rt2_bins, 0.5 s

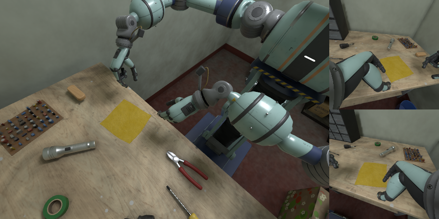R 507 -464 99, -10 46 -88, 99 -1 -11, 22, tips 16 20 124, 16 70 125, 6 44 74, -10 40 66. L 499 -266 106, -5 -66 -75, -99 -7 13, 20, tips 16 -21 124, 16 -69 124, 6 -43 73, -10 -41 65. Camera 761 -71 583, -45 -33 -83, -69 71 9

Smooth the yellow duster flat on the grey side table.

0 149 138 92 130 128 128 186 127 126 129 127 133 129 127 128 128 128 128 128 137 89 87 126 128 128 187 127 131 129 127 123 129 128 128 129 128 128 129
